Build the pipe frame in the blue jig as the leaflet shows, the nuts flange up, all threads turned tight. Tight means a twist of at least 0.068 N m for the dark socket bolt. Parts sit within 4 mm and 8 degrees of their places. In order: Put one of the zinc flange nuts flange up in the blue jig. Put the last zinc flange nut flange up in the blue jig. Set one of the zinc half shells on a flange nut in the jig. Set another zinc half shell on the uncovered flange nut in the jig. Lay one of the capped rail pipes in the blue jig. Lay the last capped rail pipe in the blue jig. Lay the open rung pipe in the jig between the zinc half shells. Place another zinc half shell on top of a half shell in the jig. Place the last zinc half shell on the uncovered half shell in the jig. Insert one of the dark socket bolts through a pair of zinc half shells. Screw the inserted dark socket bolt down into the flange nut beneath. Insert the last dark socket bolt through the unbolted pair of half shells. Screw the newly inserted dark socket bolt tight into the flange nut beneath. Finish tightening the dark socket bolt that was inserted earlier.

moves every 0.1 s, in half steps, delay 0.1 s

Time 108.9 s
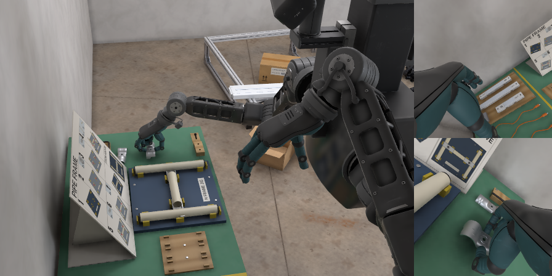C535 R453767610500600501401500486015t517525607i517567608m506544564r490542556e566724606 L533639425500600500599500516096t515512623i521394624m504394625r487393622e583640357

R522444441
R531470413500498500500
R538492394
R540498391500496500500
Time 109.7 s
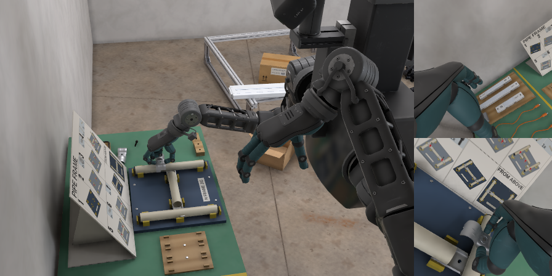C535 R467759573500600503401500483015t517525607i517567608m506545563r490543556e576730598 L533639425500600500599500516096t515512623i521394624m504394625r487393622e583640357

R540500391500498500500
R541500391502496500500
R541500391
R540500393500498500500
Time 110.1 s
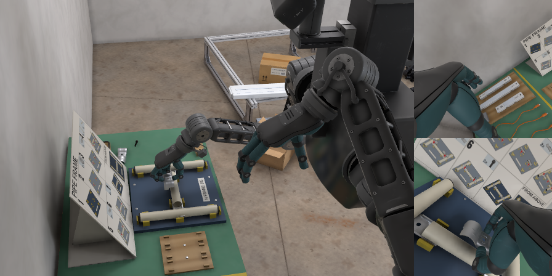C535 R475759551500600504402500482015t517525607i517567608m506545563r490543556e578734590 L533639425500600500599500516096t515512623i521394624m504394625r487393622e583640357

R535502402500498500500
R532504415500496500500
R522508439
R514510463
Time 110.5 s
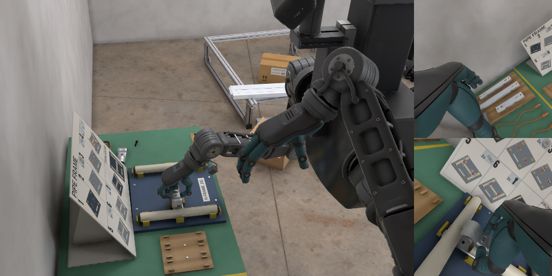C535 R481760533499600504402500480015t517525607i517567608m506545563r490543556e579737582 L533639425500600500599500516096t515512623i521394624m504394625r487393622e583640357

R505510483
hold
R500500500
hold
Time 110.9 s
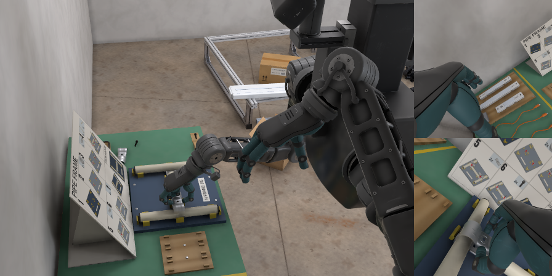C535 R482761531500600504402500480015t517525607i517567608m506545563r490543556e580738581 L533639425500600500599500516096t515512623i521394624m504394625r487393622e583640357

hold
hold
R500508500502502502500t498502498i501494497
R500516500
R502520500
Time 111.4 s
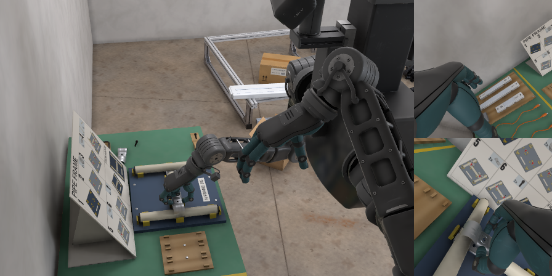C535 R482763531499600505402500481015t516526606i517567608m506545563r490543556e581738580 L533639425500600500599500516096t515512623i521394624m504394625r487393622e583640357

R500516502
R500514502
R500510500
R500506498
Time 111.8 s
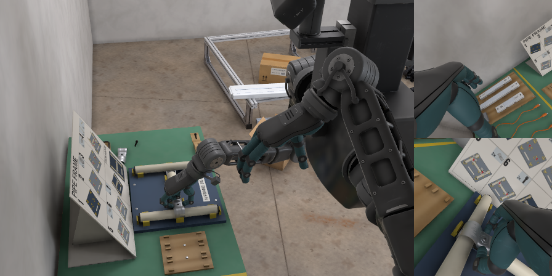C535 R482766531499600505402500481015t516526606i517567608m506545563r490543556e582737581 L533639425500600500599500516096t515512623i521394624m504394625r487393622e583640357

hold
hold
R500500500
hold
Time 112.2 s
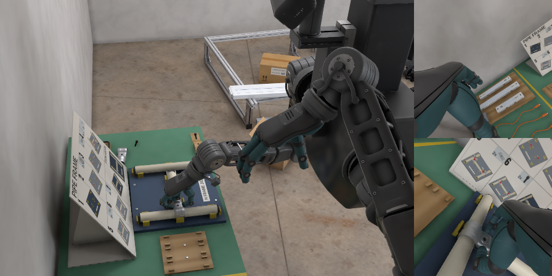C535 R482766531499600505402500481015t516526606i517567608m506545563r490543556e582738581 L533639425500600500599500516096t515512623i521394624m504394625r487393622e583640357

Rt500501500i501497499
Rt500500501i500499500
Rt500498500i500502500
Rt499495500i499504500
Rt498493499i499508499m500499503r500499502
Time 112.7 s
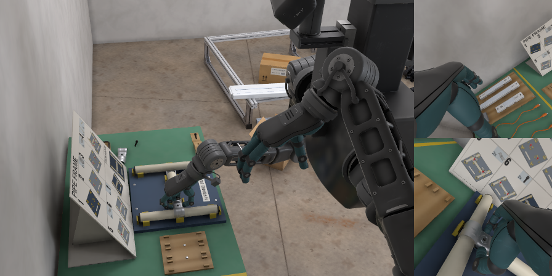C535 R482766531499600505402500481019t516523606i517569608m506545563r490543556e582738581 L533639425500600500599500516096t515512623i521394624m504394625r487393622e583640357

Rt499495500i499506499m500500506r500498506
Rt501498500m500500506r500497507
Rm500500506r500498506
Rm500499505r500499504
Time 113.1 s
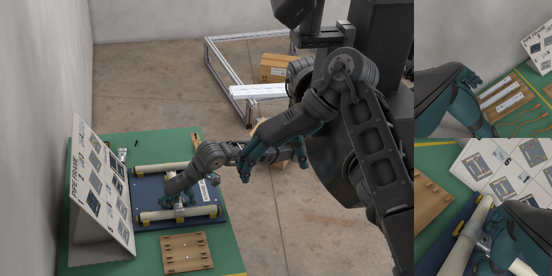C535 R482766531499600505402500481026t516519606i516575607m506544570r490540563e582738581 L533639425500600500599500516096t515512623i521394624m504394625r487393622e583640357

Rm500499504
Ri500499500r500500502
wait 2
R500486502i500501500
R499468504i500501500
